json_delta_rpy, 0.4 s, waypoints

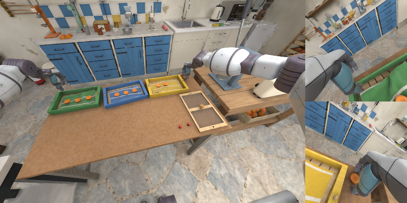R 908 -472 35, 1 0 -100, 99 -16 1, 50, tips 21 23 153, 30 93 155, 6 93 154. L 915 520 94, -1 -1 -100, -100 -2 1, 50, tips 21 -23 153, 30 -93 154, 6 -94 155. Base. Head -12 50. Camera 207 -16 601, 63 -13 -77, -21 -98 0

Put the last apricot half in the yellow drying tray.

{"right": {"position": {"x": 0.0, "y": -0.3, "z": -11.1}, "rotation": {"roll": 0.0, "pitch": -0.1, "yaw": 0.0}, "thumb": {"thumb_x": 0.2, "thumb_y": -0.4, "thumb_z": 0.0}, "index": {"index_x": 0.0, "index_y": -0.2, "index_z": 0.0}, "middle": {"middle_x": 0.0, "middle_y": -0.1, "middle_z": 0.0}}, "left": {"position": {"x": -0.1, "y": -0.3, "z": 0.4}, "grip": 0.43, "thumb": {"thumb_x": 0.0, "thumb_y": 0.4, "thumb_z": 0.0}, "index": {"index_x": 0.0, "index_y": -0.1, "index_z": 0.0}, "middle": {"middle_x": 0.3, "middle_y": -0.3, "middle_z": -0.1}}, "base": {"forward": 0.0, "left": -0.2, "turn_left": 0.0}}
